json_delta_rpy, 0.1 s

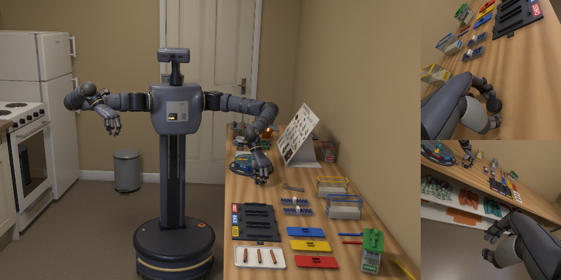R 480 -341 233, 2 6 -100, 62 78 6, 15, tips 15 32 124, 23 62 126, 7 62 125, -10 40 66, -22 39 59. L 618 321 18, 0 0 -100, -97 -26 0, 37, tips 15 -20 124, 23 -72 125, 6 -73 125, -10 -40 66, -21 -39 60. Base. Camera 2262 -282 744, -93 21 -29, 21 98 3

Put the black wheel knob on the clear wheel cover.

{"left": {"grip": 0.31, "thumb": {"thumb_x": 0.1, "thumb_y": -2.1, "thumb_z": 0.0}, "index": {"index_x": 0.0, "index_y": 2.7, "index_z": 0.0}, "middle": {"middle_x": 0.0, "middle_y": 2.4, "middle_z": 0.0}}}
